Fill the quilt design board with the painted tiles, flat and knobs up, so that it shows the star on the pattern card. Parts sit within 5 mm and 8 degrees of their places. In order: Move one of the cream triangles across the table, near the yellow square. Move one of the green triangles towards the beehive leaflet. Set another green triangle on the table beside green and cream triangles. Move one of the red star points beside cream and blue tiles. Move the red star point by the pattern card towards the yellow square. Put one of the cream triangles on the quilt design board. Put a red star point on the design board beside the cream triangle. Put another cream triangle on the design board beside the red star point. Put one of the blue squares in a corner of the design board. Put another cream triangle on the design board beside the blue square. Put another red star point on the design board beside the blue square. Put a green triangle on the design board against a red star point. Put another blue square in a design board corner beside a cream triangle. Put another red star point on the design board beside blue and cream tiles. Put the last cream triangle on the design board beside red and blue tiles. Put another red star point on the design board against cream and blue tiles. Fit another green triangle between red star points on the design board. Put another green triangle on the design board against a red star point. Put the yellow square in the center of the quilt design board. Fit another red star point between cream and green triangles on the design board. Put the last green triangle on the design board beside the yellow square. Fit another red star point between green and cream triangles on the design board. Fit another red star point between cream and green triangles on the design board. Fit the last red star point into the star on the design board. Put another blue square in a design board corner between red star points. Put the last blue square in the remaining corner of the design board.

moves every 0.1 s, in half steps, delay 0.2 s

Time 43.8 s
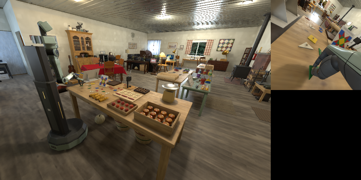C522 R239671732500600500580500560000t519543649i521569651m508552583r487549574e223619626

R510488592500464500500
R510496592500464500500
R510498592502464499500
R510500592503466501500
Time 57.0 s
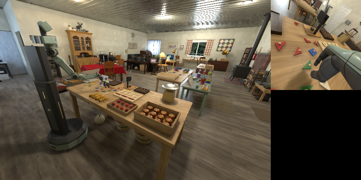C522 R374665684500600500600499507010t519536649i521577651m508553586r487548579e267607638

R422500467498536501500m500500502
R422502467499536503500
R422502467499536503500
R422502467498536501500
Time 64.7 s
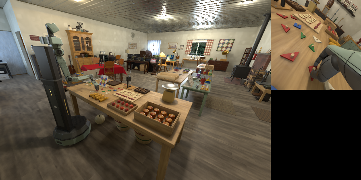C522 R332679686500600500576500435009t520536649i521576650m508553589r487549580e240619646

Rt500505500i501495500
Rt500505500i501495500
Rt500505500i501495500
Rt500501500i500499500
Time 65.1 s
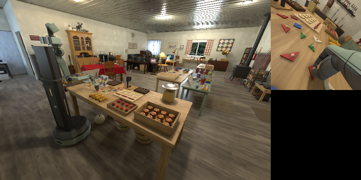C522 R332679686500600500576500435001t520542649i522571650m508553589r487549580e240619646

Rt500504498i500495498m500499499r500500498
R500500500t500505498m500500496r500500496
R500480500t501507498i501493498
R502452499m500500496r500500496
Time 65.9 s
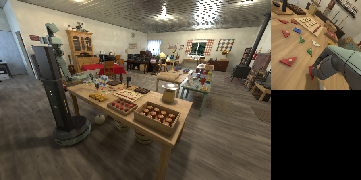C522 R338667684500600500581500441000t520543649i521569650m508553582r487549573e243618647

R609492480500466500500
R609496480499464498500
R609498480499464498500
R609498480501464497500
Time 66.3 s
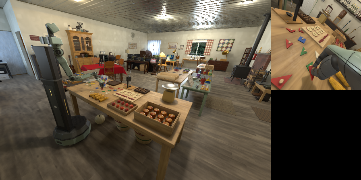C522 R362665680499600500593501464000t520543649i521569650m508553581r487550572e256616650

R612500481501464497500
R612500481501466497500
R604502483501468497500
R593506483501470497500
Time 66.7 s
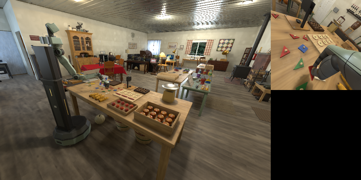C522 R386665676499600499600501490000t520543649i521569650m508553581r487550572e274609650

R581510486501474497500
R563518490503480497500
R549526492503484497500
R541530493501486497500
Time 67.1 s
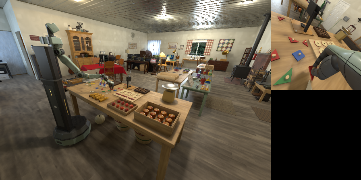C522 R405667673499600500599501510000t520543649i521569650m508553581r487550572e291598649

R527536497
R509542500
R498530501
hold
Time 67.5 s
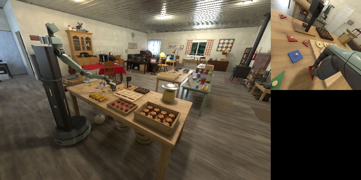C522 R411675671500600500599500517000t520543649i521569650m508553581r487550572e301590649

R496502502500498500500
R498502501500498500500
R500500500
hold
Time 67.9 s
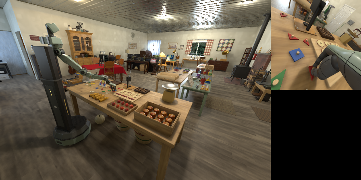C522 R410676672500600500598500517000t520543649i521569650m508553581r487550572e302590649

hold
R498506501
R500512500
R500512500
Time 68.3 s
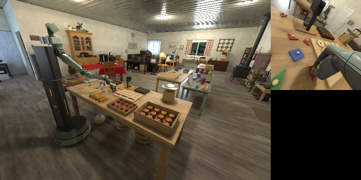C522 R410676672500600500598500517000t520543649i521569650m508553581r487550572e302590649

R500510500
R500506500
R500504500
hold
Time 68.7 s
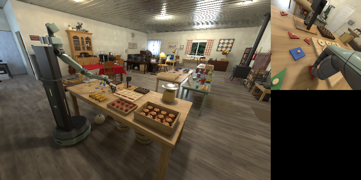C522 R410679672500600500598500517000t520543649i521569650m508553581r487550572e303588649

hold
Rt500505499i501495499
Rt500502500i500498500
Rt500499500i500501500
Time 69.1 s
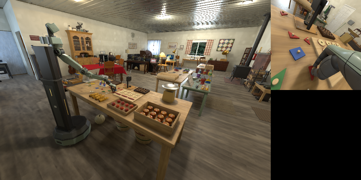C522 R411679672500600500598500517000t520543649i522569650m508553581r487550572e304588649

hold
R500500500
R500498500t500499500i500501500
Rt500497500i499503500
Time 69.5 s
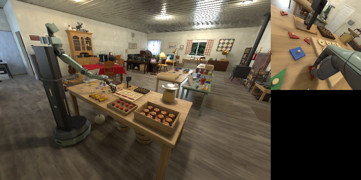C522 R411679672500600500598500517002t519541649i522571651m508553581r487550572e304588649

R500494500t500494500i499507500m500500502r500500502
R501474502i499506500m500498504r500499505
R496454506500498500500t500497500i500503500m500498505r500499506
R484442529500492500500m500499504r500499505
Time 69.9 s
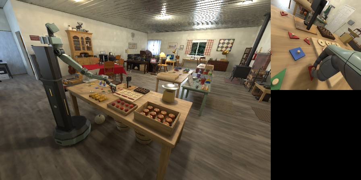C522 R411677672500600500598500517009t519536649i521576651m508552583r487549574e302589649

R474444555500484500500m500500503r500500503
R466460576500476500500m500500503
R460480588501472502500m500501502r500500501
R458492593501472502500m499501502
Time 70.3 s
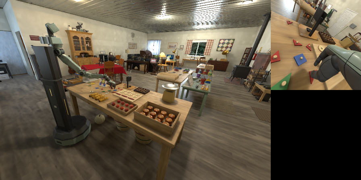C522 R406665682501600500596499528010t519535649i521577651m508551587r487549579e294596651

R457498591500472500500
R457500591500470500500
R457500591501470502500
R458500593501472502500
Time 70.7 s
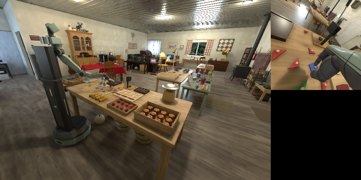C522 R397664702501600499588499548010t519535649i521577651m508552589r487548579e290598657

R459500590501472502500
R459500590503472501500
R458504588503472501500
R462512578500476500500
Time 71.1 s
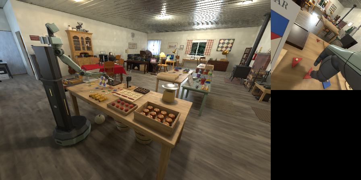C522 R387664722500600500575500566010t519535649i521577651m508552589r487548579e290596664

R471518563500480500500
R482526539
R495532513502496499500
R500520500
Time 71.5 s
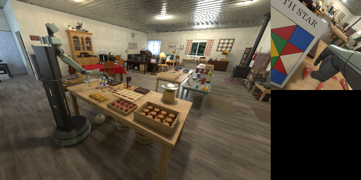C522 R381669736500600499565501576010t519535649i521577651m508552589r487548579e291593670

R501506497
hold
hold
R499518498
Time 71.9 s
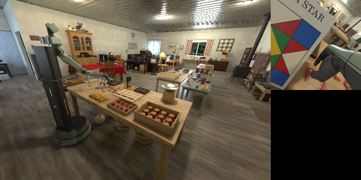C522 R381671736501600500564500577010t519535649i521577651m508552589r487548579e292592670

R501536497
R501538497
R502526499
R500516500
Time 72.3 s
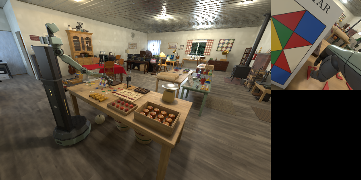C522 R381677736500600500564500576010t519535649i521577651m508552589r487548579e294589672

hold
R498500501500500500500
hold
R500500500t500503500i500497500
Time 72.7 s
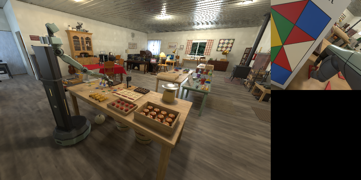C522 R381679736500600500564500576010t519535649i521577651m508552589r487548579e296588672

Rt500506500i500493500
Rt500506500
Rt500506500i501493500
Rt500506500i501493500
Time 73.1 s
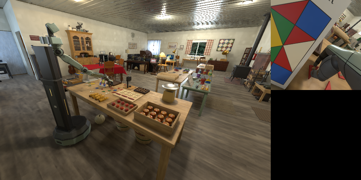C522 R381679736500600500564500576003t519540649i521571651m507552589r487548579e296588672

Rt500503499i500498499
Rt501504498i501494498m500500499r500500499
Rt501506498i501493497m501500497r500500497
R500496500i501492498m501500496r500500496
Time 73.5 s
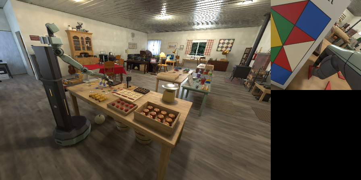C522 R381679736500600500564500576000t519542649i521569651m507552589r487548579e296588672

R500474500m500500496
R500450500m500500496r500500497
R500428500m500500496r500500497
R497416499
